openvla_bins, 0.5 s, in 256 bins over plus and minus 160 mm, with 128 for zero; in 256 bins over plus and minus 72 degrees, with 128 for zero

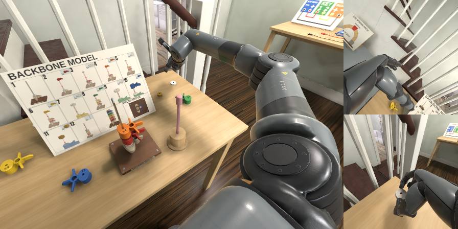R -15 -247 807, -48 43 76, 53 -56 64, 16, tips 18 24 107, 26 68 109, 6 44 68, -13 42 60. L -564 61 36, 23 -47 85, 97 8 -21, 96, tips 17 13 122, 29 -106 123, 6 -107 125, -18 -107 121. Base. Head -36 45. Camera 1251, 0 -70 -71

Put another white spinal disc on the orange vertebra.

119 156 38 127 109 109 2 128 129 127 128 126 127 128 128 126 128 128 127 128 128 128 128 128 128 255 128 128 128 128 128 128 128 128 128 128 128 128 128 128 128 128 128
